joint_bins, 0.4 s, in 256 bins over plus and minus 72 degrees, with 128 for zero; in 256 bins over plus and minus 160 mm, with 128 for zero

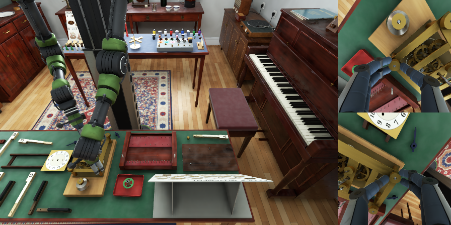R joints -27 -15 101 7 -46 169, 392 -53 906, 1 0 -100, -82 -57 0, 22, tips 0 -21 145, 12 18 146, -12 19 146. L joints -11 36 34 31 -95 49, 581 68 905, 1 0 -100, -74 -67 -1, 16, tips 0 19 144, 12 -15 147, -12 -14 146. Torso joints 817. Base. Camera 981 401 1655, -71 0 -71, 1 100 -1

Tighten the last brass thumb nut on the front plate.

128 128 128 128 128 128 45 128 128 128 128 128 128 128 128 128 128 128 128 128 128 127 44 128 131 129 128 125 129 128 126 128 128 128 128 128
